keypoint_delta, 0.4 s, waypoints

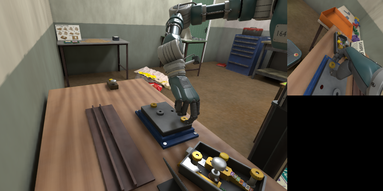R 152 295 442, -1 100 0, 43 1 -90, 31, tips 15 24 124, 24 70 126, 6 70 125, -10 40 65, -22 39 59. Base. Camera 361, 2 45 89, 100 -4 0

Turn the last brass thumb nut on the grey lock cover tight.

R500500499479500464526499533t500500500i500500500m500499500r500500500l500500500 B500500500
